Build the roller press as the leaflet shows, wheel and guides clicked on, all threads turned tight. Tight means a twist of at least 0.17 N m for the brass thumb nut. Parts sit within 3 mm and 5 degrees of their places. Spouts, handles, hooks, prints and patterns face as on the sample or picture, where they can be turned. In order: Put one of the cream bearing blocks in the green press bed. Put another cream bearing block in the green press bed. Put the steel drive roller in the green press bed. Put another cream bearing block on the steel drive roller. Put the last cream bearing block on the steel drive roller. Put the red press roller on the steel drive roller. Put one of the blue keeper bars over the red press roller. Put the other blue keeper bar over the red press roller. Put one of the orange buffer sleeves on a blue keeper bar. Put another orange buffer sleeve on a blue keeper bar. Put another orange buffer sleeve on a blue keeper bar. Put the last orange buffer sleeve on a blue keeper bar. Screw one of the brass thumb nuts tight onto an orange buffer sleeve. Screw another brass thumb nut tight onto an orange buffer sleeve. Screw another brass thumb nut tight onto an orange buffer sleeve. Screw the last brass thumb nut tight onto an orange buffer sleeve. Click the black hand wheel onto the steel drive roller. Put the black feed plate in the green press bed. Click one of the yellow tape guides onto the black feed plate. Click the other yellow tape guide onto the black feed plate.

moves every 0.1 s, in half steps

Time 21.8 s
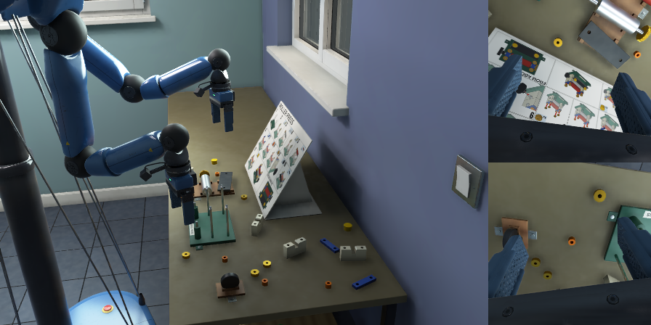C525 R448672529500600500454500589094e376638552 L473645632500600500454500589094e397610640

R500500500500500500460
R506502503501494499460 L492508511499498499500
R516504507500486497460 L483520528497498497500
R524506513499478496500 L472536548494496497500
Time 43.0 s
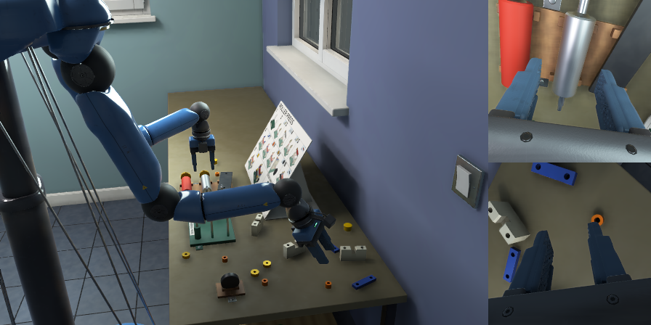C525 R548697511548588504454529416038e440645503 L451697655500600500598500518057e384645612

hold
hold
hold
hold
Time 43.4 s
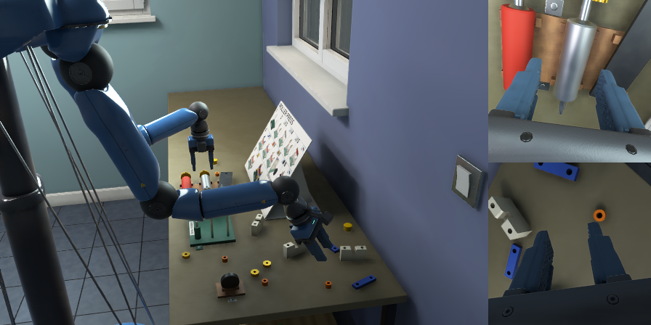C525 R547696512548588504454529416038e439645503 L450697657500600500598500518057e384645613

hold
hold
hold
hold
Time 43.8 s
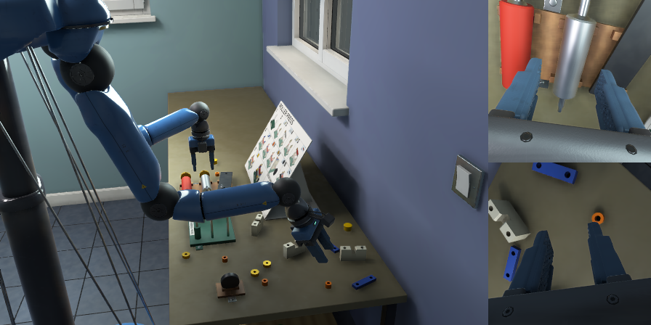C525 R547696511548588504454529416038e439645503 L451697656500600500598500518057e384645612

hold
R509502511496494499500 L503516497500502500500
R520504525491488497500 L508530494
R530506538486482494500 L510532493500502500500
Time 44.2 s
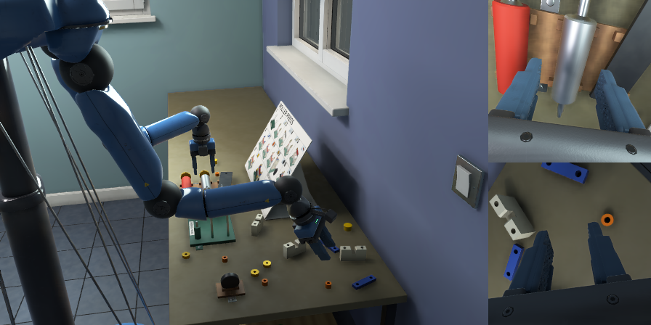C525 R549696514549587503458527413038e441645504 L451700656500600500599500517057e384645612

R536508546484476493500 L507526496
R539506549483474492500 L501516499
R537506551482476493500 L500504500
R536506549482476493500
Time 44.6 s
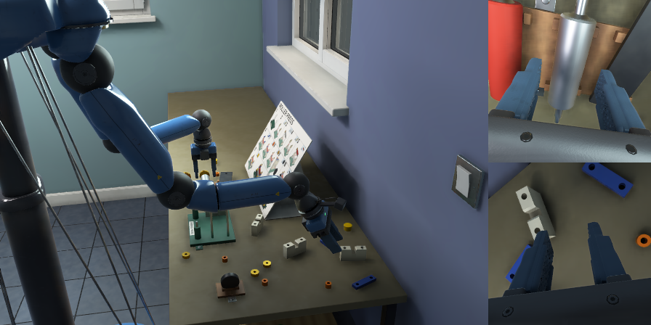C525 R559699527553585501479514403038e449641508 L452704655500600500599500516057e385645612

R537506548482474493500
R536508546482476493500
R533512544483480494500
R520520528489486497500
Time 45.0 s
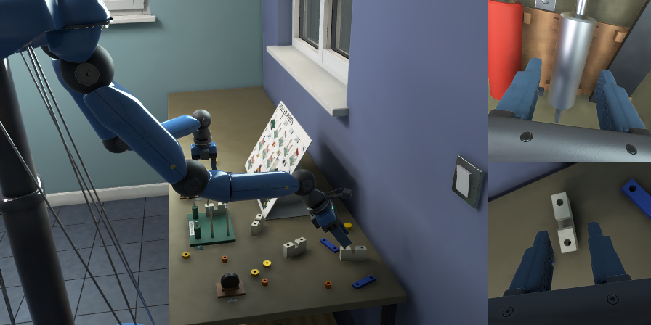C525 R566701535557582499495502400038e458635514 L452704655500600500599500516057e385645612

R510522513496494499500
R501514504499498499500
hold
hold
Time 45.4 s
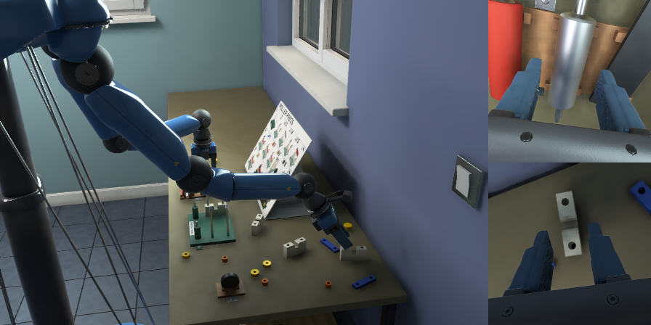C525 R567704537557582499498500400038e460633516 L452704655500600500599500516057e385645612

hold
R500500500
hold
R500506500
R500518500
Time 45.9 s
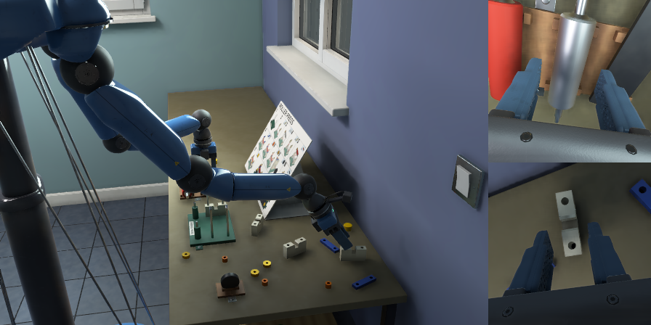C525 R567705537557582499498500400038e460633516 L452704655500600500599500516057e385645612

R500528500
R497532500
R500530500
R500526500
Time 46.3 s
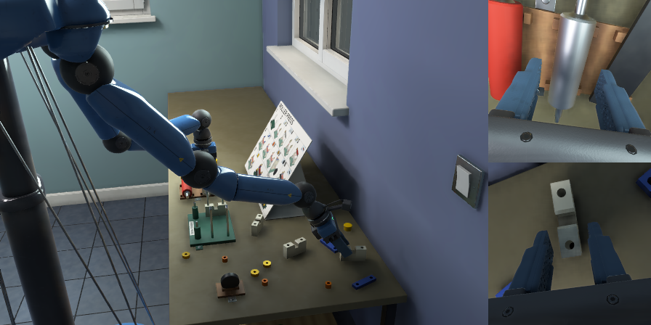C525 R567712537557582499498500400038e464631517 L452704655500600500599500516057e385645612

R499518499
hold
hold
R499500501500500500474
R499500501
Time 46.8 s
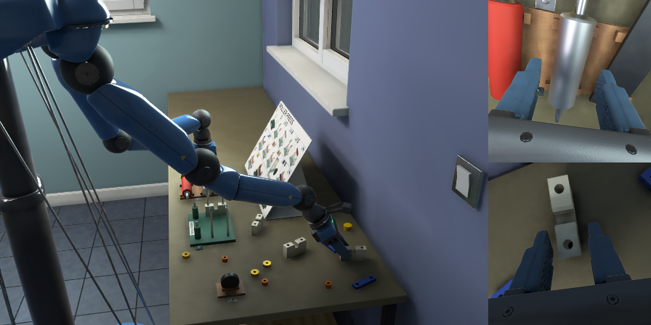C525 R567714537558582499498500400038e465629517 L452704655500600500599500516057e385645612

hold
hold
hold
hold
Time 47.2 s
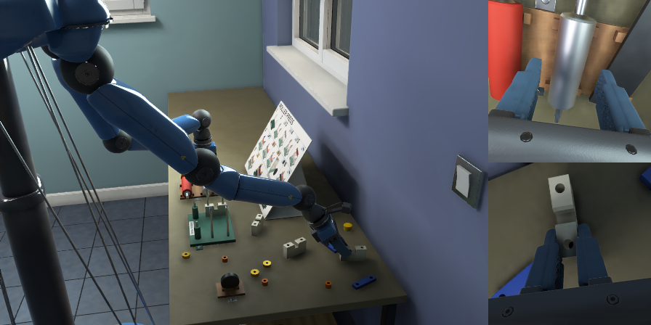C525 R567714537558582499498500400019e465629517 L452704655500600500599500516057e385645612

hold
hold
R499496499500500500492
R497474500
R492452503
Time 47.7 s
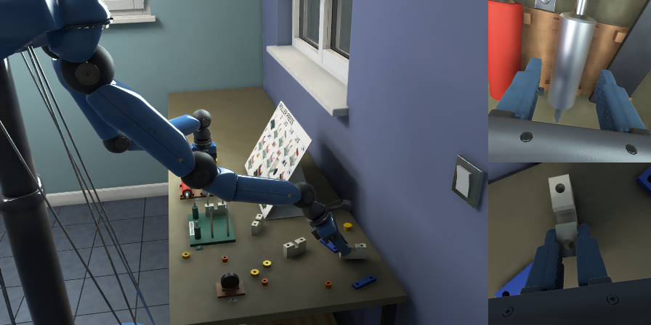C525 R567710537557582499498500400018e463631517 L452704655500600500599500516057e385645612

R463448512500498500500
R431456519500496500500
R412462523500496500500
R407464526500496500500
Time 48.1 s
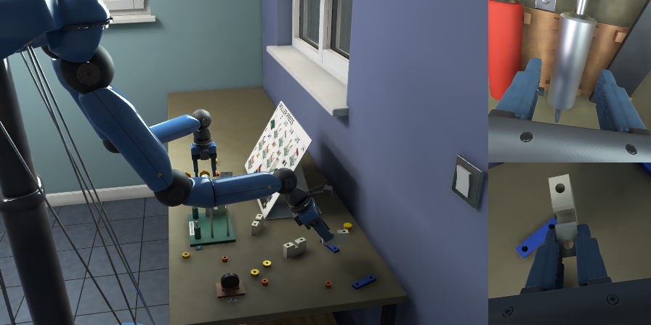C525 R554701541557582500500500400018e446642514 L452704655500600500599500516057e385645612

R405466528500496500500
R405468528500496500500
R405468528500494500500
R405468528500494500500
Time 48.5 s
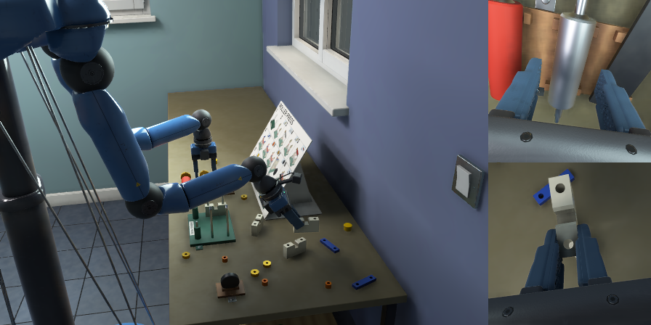C525 R530693548557582503505500400018e428648510 L452704655500600500599500516057e385645612

R405468528500496500500
R405466528500496500500
R405466528500496500500
R405468528500496500500
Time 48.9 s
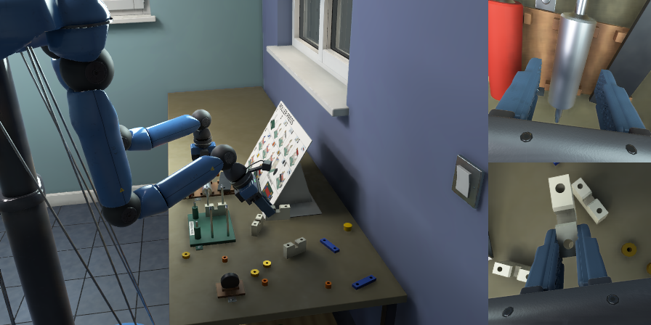C525 R509685554557582504508500400018e414650504 L452704655500600500599500516057e385645612

R405468528501494501500
R404468529
R405468530500496500500
R407468529500494500500
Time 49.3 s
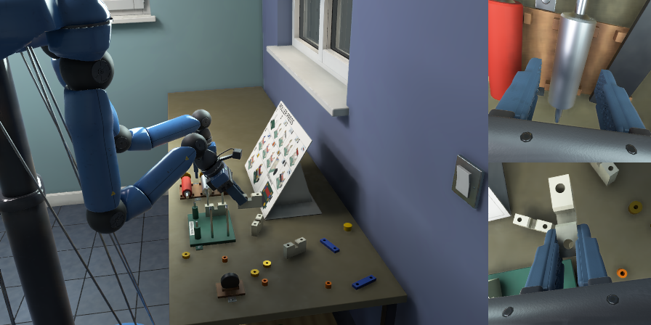C525 R488678560557582507511500401018e406650497 L452704655500600500599500516057e385645612

R405468528
R405472528500496500500
R418492526500496500500
R434516522500496500500
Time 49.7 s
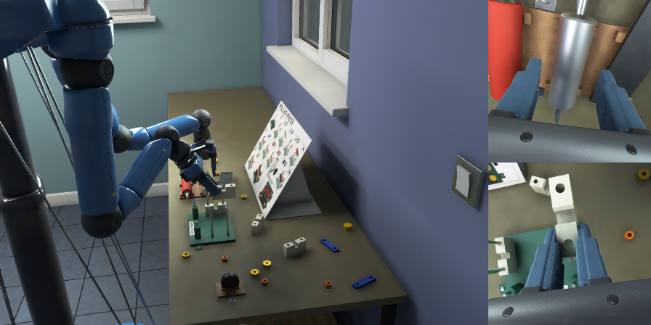C525 R469674566557582508514500401018e405650491 L452704655500600500599500516057e385645612

R462532513
R487538504
R499524501
R500506500
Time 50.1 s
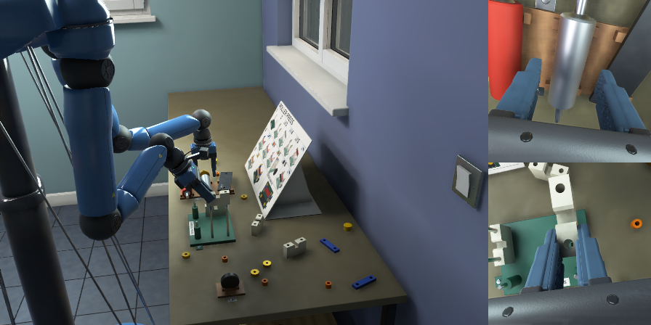C525 R466680567557582509515500401018e405650489 L452704655500600500599500516057e385645612

R500500500
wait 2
R501502499
R501506499499498501500
R500508497
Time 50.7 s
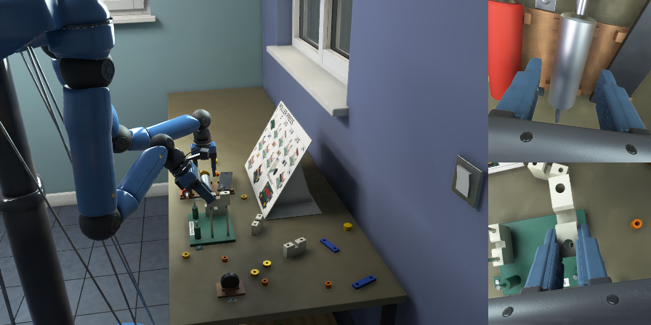C525 R466681567557582509515500401018e405650488 L452704655500600500599500516057e385645612

R499508499
R500508500
R500510500
R500510500
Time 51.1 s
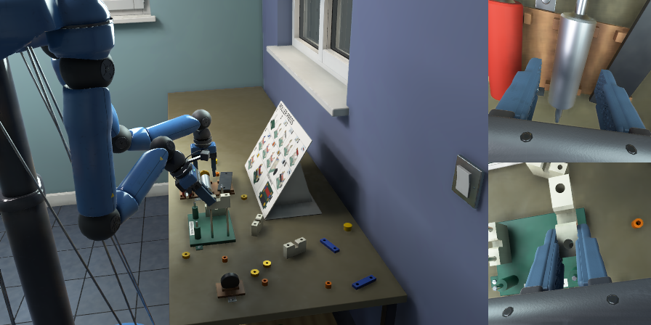C525 R466683567556582509516500401018e405650488 L452704655500600500599500516057e385645612

R499510499
hold
R497502500
R499502499
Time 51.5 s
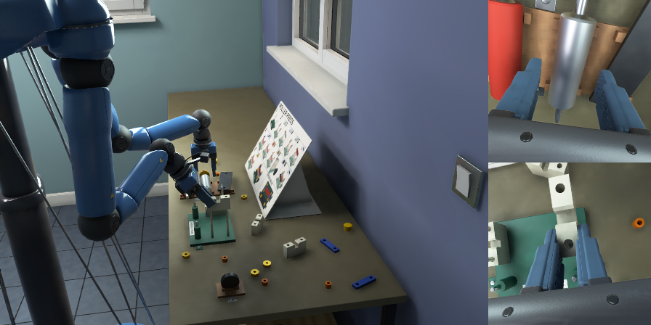C525 R466684567557582509516500401018e404649488 L452704655500600500599500516057e385645612

R500502497
R501504499
R503504500
R501504501
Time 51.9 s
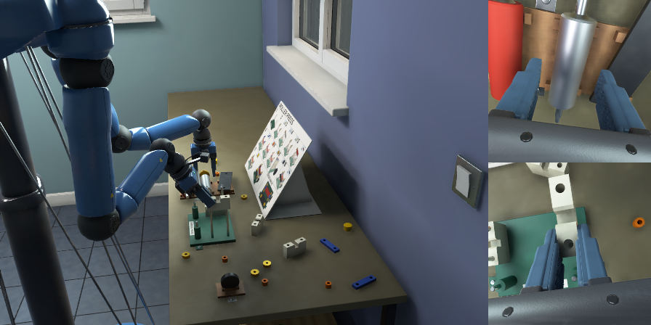C525 R466684567556582509516500401018e404649488 L452704655500600500599500516057e385645612

hold
R500508500
R500510500
R500500500500500500500
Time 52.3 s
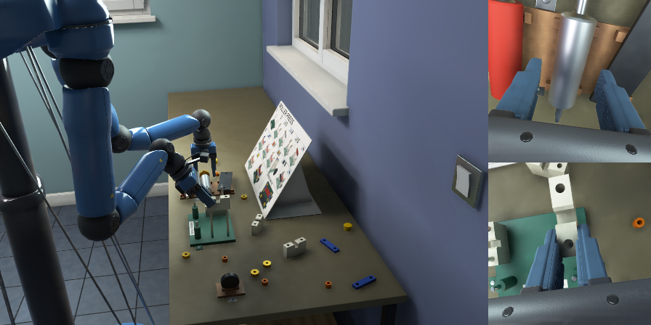C525 R466684567557582509516500401018e404649488 L452704655500600500599500516057e385645612

R501500501
hold
hold
hold
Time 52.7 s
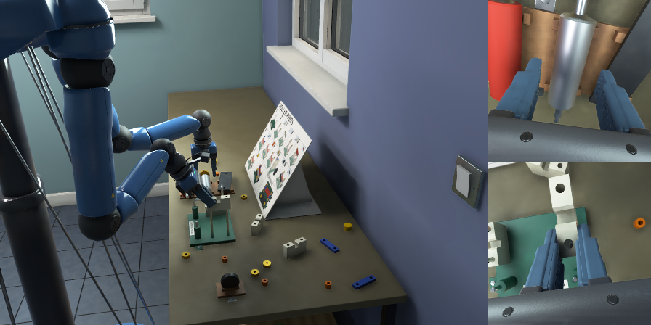C525 R466684567557582509516500401018e405650488 L452704655500600500599500516057e385645612

hold
hold
hold
R497500497
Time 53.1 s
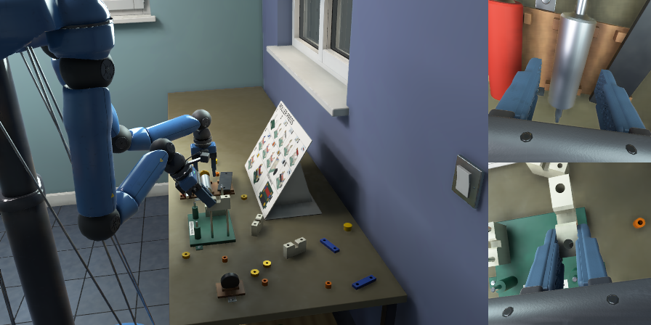C525 R466684567557582509516500401018e405650488 L452704655500600500599500516057e385645612

R499500496
R503500497
R503500500
R503500503
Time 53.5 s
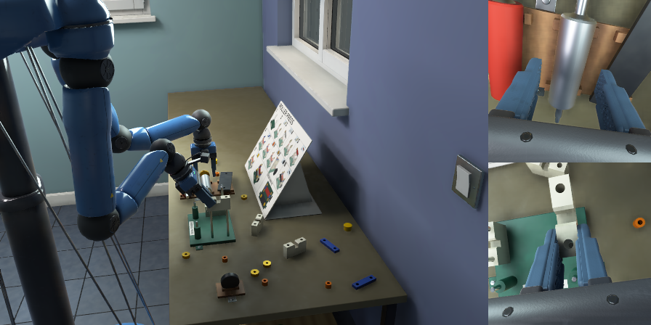C525 R466684567557582509516500401018e404649488 L452704655500600500599500516057e385645612

R500500503
R496500501
R497502500
R500502497
